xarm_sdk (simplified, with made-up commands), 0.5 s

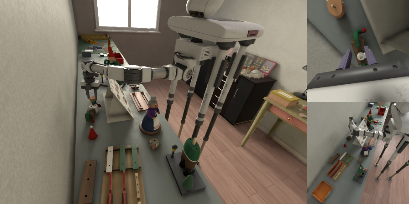R 713 -356 123, 1 3 -100, -80 60 1, 39. Base. Camera 985 577 716, -56 -62 -55, -78 62 9
arm.set_servo_cartesian([712.6, -356.0, 123.2, 179.4, 1.8, -127.1])
arm.set_gripper_position(300)
base.move(0.0, 0.0, 0.0)

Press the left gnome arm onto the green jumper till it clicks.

arm.set_servo_cartesian([710.7, -358.1, 117.2, 179.6, 1.7, -127.1])
base.move(-0.1, -0.1, 0.0)
